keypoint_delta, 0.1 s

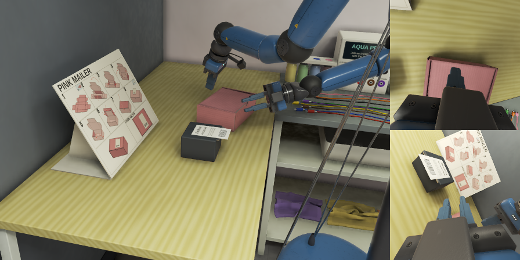R 189 485 1224, -95 28 -12, -30 -89 34, 22. L 73 482 1402, -17 93 31, 45 -21 87, 0. Base. Camera 617, 1 43 90, 100 -3 0

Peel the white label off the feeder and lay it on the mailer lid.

R489523456497480479504474462 L500500500502499504498501496 B500500500
